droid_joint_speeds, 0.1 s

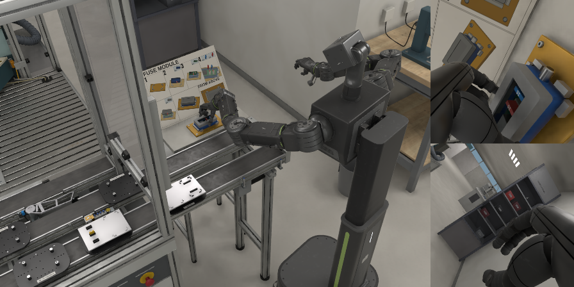R joints 60 75 -73 135 1 -71 73, 523 -297 189, 57 -28 -78, 81 3 58, 26, tips 13 20 104, 20 58 105, 5 59 105, -8 33 55, -18 33 50. L joints 69 18 -74 57 29 -63 29, 712 176 42, 7 42 -91, -98 18 0, 48, tips 12 0 105, 11 -84 105, 6 -36 57, -8 -34 50, -19 -35 45. Torso joints 859. Base. Camera -646 1231 1420, 58 -47 -67, -67 -74 -6

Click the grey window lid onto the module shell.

[0.00, 0.00, 0.00, 0.00, 0.00, 0.00, 0.00, 0.67, 0.000, 0.000, 0.000, 0.000, 0.000, 0.000, 0.000, 0.000, 0.000, 0.000, 0.000, 0.000, 0.000, 0.000, 0.000, 0.00, 0.00, 0.00, 0.00, 0.00, 0.00, 0.00, 0.42, 0.000, 0.000, 0.000, -0.003, 0.020, -0.001, -0.010, 0.000, 0.023, 0.000, 0.000, 0.000, 0.000, 0.000, 0.000, 0.000, 0.000, 0.000, 0.00]
